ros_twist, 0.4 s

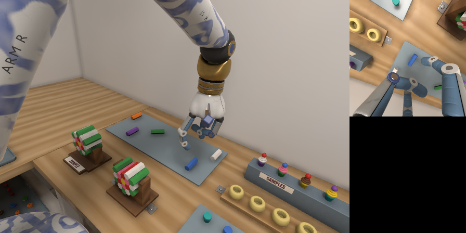R 517 -112 933, -1 0 -100, 18 98 0, 57, tips 0 28 103, 35 20 146, -35 20 147. Base. Camera 81 -240 1252, 79 39 -48, 47 -88 7

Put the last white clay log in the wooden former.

twist: {linear: {x: 0.179, y: -0.091, z: -0.091}, angular: {x: 0.00, y: 0.00, z: 0.01}}
gripper: {position: 0.057}
thumb: {thumb_x: 0.000, thumb_y: 0.000, thumb_z: 0.000}
index: {index_x: 0.000, index_y: 0.000, index_z: 0.000}
middle: {middle_x: 0.000, middle_y: 0.000, middle_z: 0.000}
cmd_vel: {linear: {x: 0.000, y: 0.000}, angular: {z: 0.000}}
